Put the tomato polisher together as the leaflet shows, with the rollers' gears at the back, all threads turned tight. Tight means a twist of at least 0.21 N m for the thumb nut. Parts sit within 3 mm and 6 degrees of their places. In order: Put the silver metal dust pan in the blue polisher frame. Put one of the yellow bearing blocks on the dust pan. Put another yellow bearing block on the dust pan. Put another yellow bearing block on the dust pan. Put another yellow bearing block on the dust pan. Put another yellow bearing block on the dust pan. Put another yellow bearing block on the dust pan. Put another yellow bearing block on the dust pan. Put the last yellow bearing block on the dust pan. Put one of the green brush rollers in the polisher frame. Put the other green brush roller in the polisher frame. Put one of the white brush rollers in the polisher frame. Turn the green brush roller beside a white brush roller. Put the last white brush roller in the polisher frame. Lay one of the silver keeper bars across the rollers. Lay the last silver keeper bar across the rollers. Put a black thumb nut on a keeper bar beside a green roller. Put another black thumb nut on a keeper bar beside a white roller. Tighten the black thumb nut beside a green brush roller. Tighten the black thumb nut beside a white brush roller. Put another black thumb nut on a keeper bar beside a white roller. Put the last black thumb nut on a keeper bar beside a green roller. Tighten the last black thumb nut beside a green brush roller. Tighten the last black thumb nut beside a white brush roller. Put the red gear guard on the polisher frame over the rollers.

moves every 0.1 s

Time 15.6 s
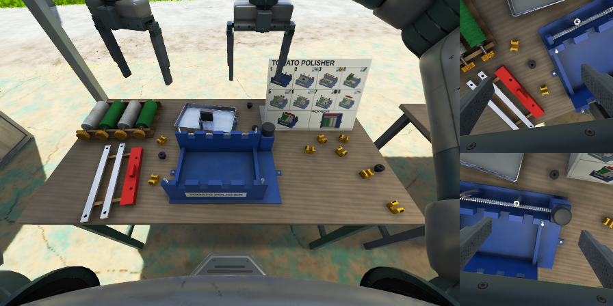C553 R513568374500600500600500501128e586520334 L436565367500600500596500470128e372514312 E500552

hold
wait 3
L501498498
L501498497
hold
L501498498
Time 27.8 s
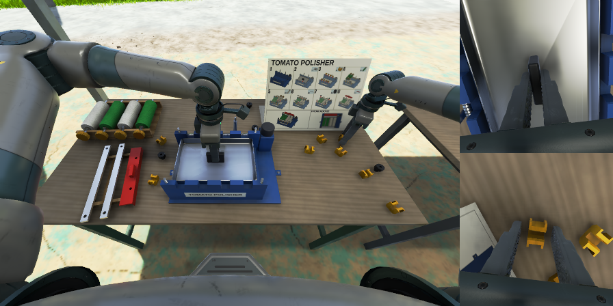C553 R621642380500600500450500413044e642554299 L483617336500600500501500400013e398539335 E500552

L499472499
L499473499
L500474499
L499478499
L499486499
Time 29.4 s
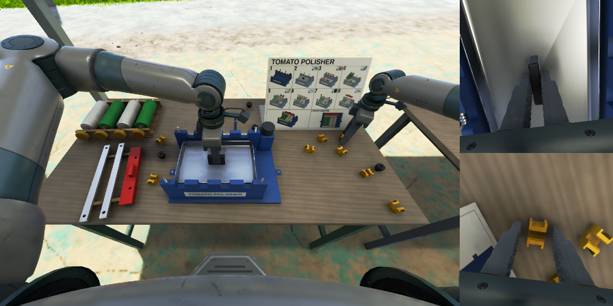C553 R621641380500600500450500413044e642554299 L483624337500600499501499400013e399541335 E500552

Re498500503 L499539498e502525503
L499529499e502521502
L499521498e501517501
L500510499e501508500
Le501504501
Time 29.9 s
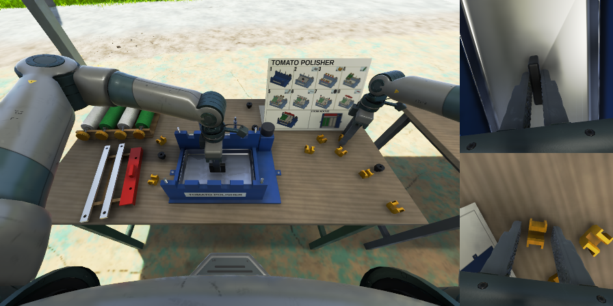C553 R621642380500600500450500413044e642554299 L484635337500600500501500400013e400550336 E500552

hold
hold
hold
R499499499500500500460 L499501499499500500530
R499498499500500500460
R499498499500500500474
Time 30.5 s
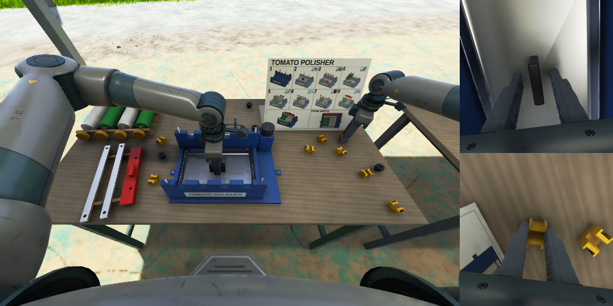C553 R621642380500600500450500413023e642554299 L483635337500600499501499400043e400550336 E500552

hold
L499498498
L498492499
R499497499 L496484499
R496492498500499500500 L488474500501496500500
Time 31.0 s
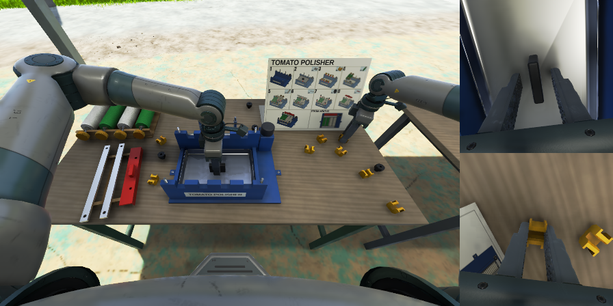C553 R621642380500600500450500413023e642554299 L483634337500600499501499400043e400549336 E500552

R489484498 L477469500501491500500
R473476495500496500500 L464476501500484500500e465482485
R456469493500494499500 L453487503500480500500
R443465491500492499500 L446496504500477500500
R437463490500492500500 L444500508500476500500
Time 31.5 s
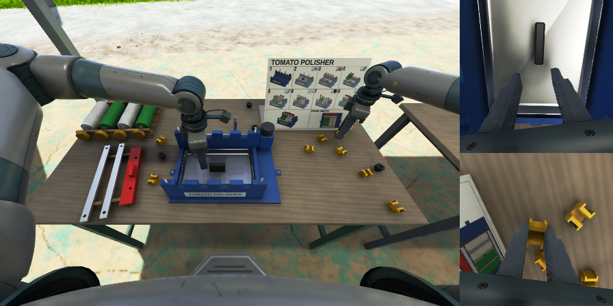C553 R610633378501600500455500410023e641550300 L469626338500600500522500402043e386543329 E500552

R435462490500491500500 L443501513500476500500
R434462489500491501500 L444502519500476500500
R434462489500491500500e480482523 L444502527500476501500
R433462489499491500500e478482524 L445502534500477501500
R433462489499492500500e475481526 L446502541501477501500
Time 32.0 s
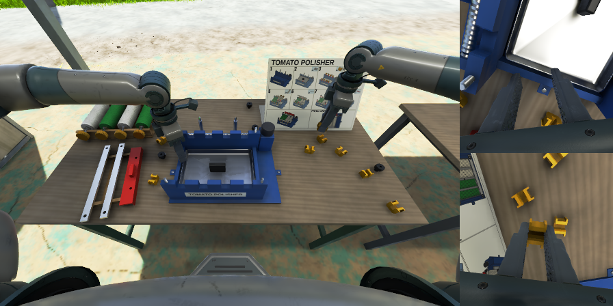C553 R584618374501600500467501406023e636544307 L447627346500600499553499415043e368545318 E500552

R434462489499492501500e472481527 L448502546501478500500
R434462489500491501500e470480527 L451501550501479500500
R434464488500491500500e466479528 L453501551501480500500
R432466488500491500500e461480530 L455502550501481501500
R431469489500491500500e458481530 L459504545501482501500
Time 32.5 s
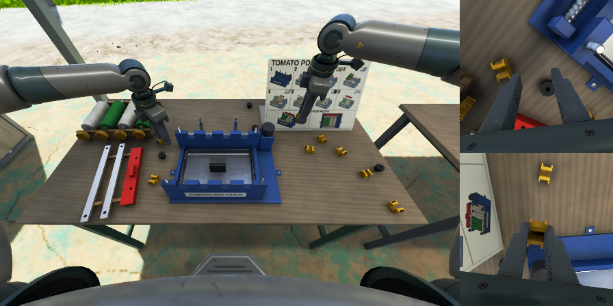C553 R557603370501600500478501402023e624536318 L427628366501600500575499434043e362546312 E500552

R429474488500490501500e455484530 L469509534501487501500
R428479488500490501500e451486530 L481512521501492500500
R426485487500490501500e447488530 L491511509
R426492488500490501500 L497506503
R429506488500491501500
